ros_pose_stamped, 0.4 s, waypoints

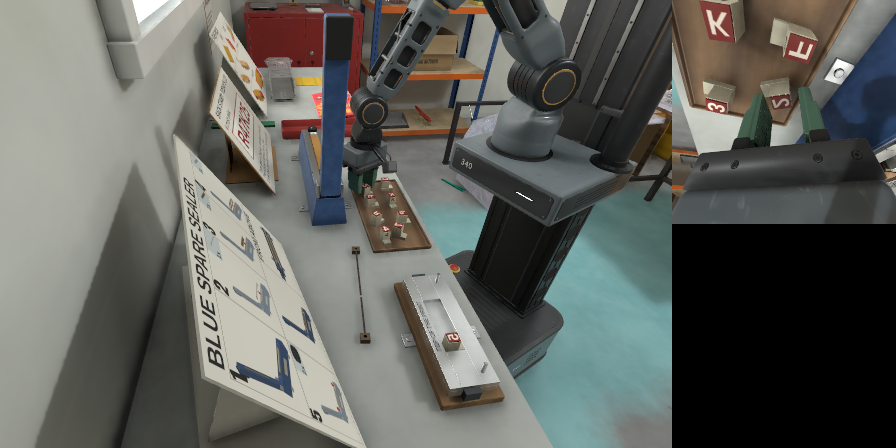R 443 -135 34, 1 0 -100, 99 13 1, 33. Base. Camera 924 498 511, -43 -67 -61, -85 52 3
pose: {position: {x: 0.4427, y: -0.1351, z: 0.0336}, orientation: {x: 0.661, y: 0.750, z: 0.002, w: 0.002}}
gripper: {position: 0.0329}
base: {forward: 0.0000, left: 0.0000, turn_left: 0.000}

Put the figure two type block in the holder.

gripper: {position: 0.0000}
